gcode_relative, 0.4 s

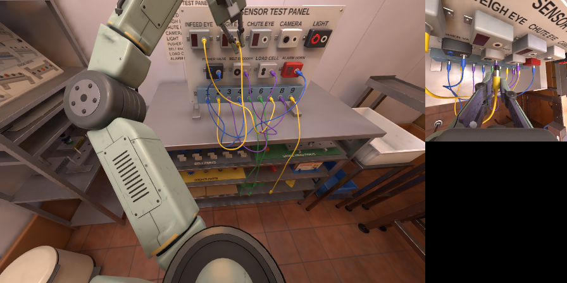R 788 29 1216, 49 -32 -81, 21 -86 47, 13. Base. Head 10 45. Camera 236 14 1313, 70 12 -71, 17 -99 0

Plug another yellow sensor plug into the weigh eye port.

G91 G1 X32.7 Y4.9 Z-0.9 A0.0 B-0.4 C1.7 S0.1
